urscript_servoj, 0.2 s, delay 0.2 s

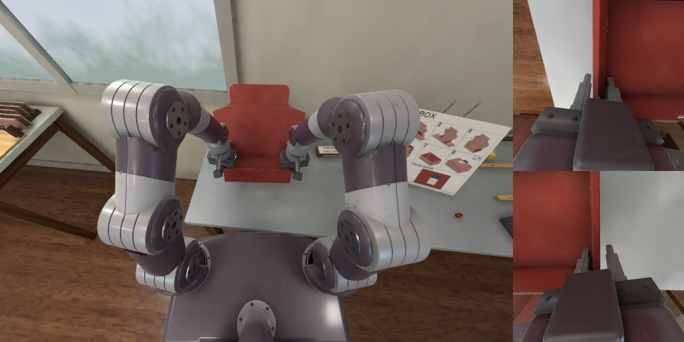R joints -10 8 32 106 -1 30 2, 403 -134 102, 7 0 -100, 15 -99 1, 29. L joints -11 16 19 112 -1 29 1, 410 121 104, 6 0 -100, -20 -98 -1, 28. Torso joints 701. Base. Head 0 57. Camera 12 0 713, 54 0 -84, 0 -100 0
servoj([-0.1666, 0.1364, 0.5647, 1.8440, -0.0228, 0.5287, 0.0393]) # right
rq_move(177) # right
servoj([-0.1971, 0.2833, 0.3314, 1.9523, -0.0179, 0.5100, 0.0153]) # left
rq_move(179) # left
set_torso([0.701])
set_base([0.000, 0.000, 0.0000])
set_head([0.0012, 0.9946])

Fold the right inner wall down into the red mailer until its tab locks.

servoj([-0.1715, 0.1388, 0.5691, 1.8513, -0.0514, 0.5019, -0.3674]) # right
rq_move(255) # right
servoj([-0.2017, 0.2885, 0.3384, 1.9510, -0.0370, 0.4885, -0.4047]) # left
rq_move(255) # left
set_base([0.000, 0.000, -0.0007])
